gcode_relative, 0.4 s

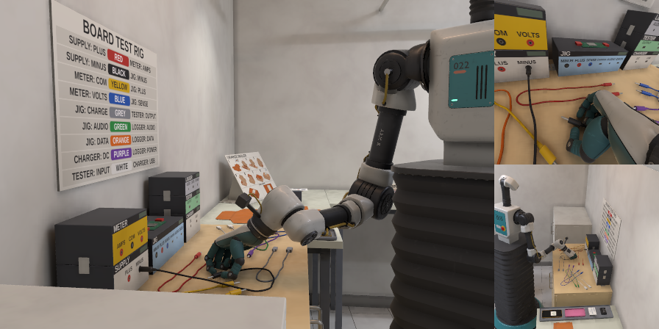R 402 -409 866, 44 0 -90, 1 -100 0, 10, tips 18 30 106, 18 65 108, 6 44 74, -10 40 66, -21 39 60. Base. Camera 987 292 1198, -69 -72 -8, -72 70 -1

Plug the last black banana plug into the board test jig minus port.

G91 G1 X0.0 Y0.0 Z0.0 A0.0 B0.0 C0.0 S3.3
M100 (thumb) 0.2 4.9 -0.7
M100 (index) 0.7 -5.9 -0.5
